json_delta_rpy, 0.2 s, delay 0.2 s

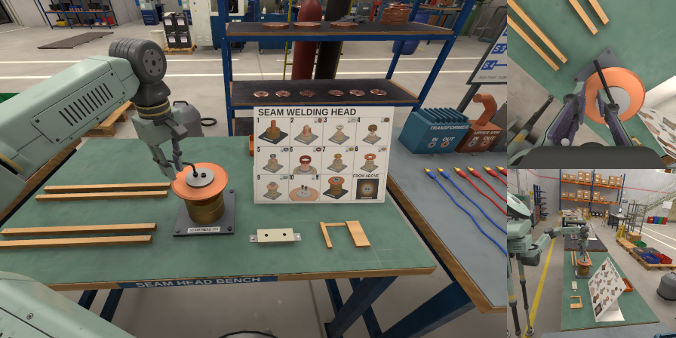R 668 170 193, 0 -1 -100, 75 -66 0, 20. Base. Head -4 40. Camera 240 -5 539, 76 -5 -64, -6 -100 0

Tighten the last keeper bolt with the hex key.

{"arm": {"position": {"x": 9.0, "y": -44.2, "z": -0.7}, "rotation": {"roll": -0.2, "pitch": 0.0, "yaw": 10.6}}}
